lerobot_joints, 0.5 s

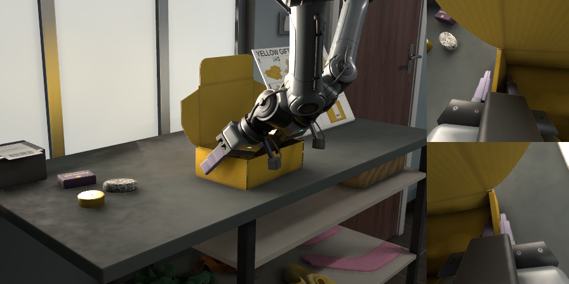R joints 34 2 -139 66 24 -62 108, 265 16 30, 64 14 -76, 21 -98 0, 13. L joints -28 12 -38 76 49 -14 15, 218 239 34, 62 32 -72, 19 -95 -25, 33. Torso joints 768. Base. Camera -664 906 384, 77 -58 -25, -60 -80 1
{"right_j1.pos": 33.8, "right_j2.pos": 1.7, "right_j3.pos": -138.9, "right_j4.pos": 66.1, "right_j5.pos": 24.5, "right_j6.pos": -62.1, "right_j7.pos": 107.6, "right_grip.pos": 14, "left_j1.pos": -28.2, "left_j2.pos": 11.5, "left_j3.pos": -37.8, "left_j4.pos": 75.5, "left_j5.pos": 49.1, "left_j6.pos": -14.5, "left_j7.pos": 15.5, "left_grip.pos": 35, "t1.pos": 768.1, "forward.pos": 0.0, "left.pos": 0.0, "turn_left.pos": 0.0}

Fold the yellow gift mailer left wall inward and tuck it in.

{"right_j1.pos": 33.4, "right_j2.pos": 0.9, "right_j3.pos": -141.3, "right_j4.pos": 64.4, "right_j5.pos": 26.4, "right_j6.pos": -62.5, "right_j7.pos": 107.9, "right_grip.pos": 10, "left_j1.pos": -26.9, "left_j2.pos": 10.7, "left_j3.pos": -37.2, "left_j4.pos": 71.1, "left_j5.pos": 48.6, "left_j6.pos": -12.7, "left_j7.pos": 17.0, "left_grip.pos": 34, "t1.pos": 765.6, "forward.pos": 0.1, "left.pos": 0.1, "turn_left.pos": 0.0}
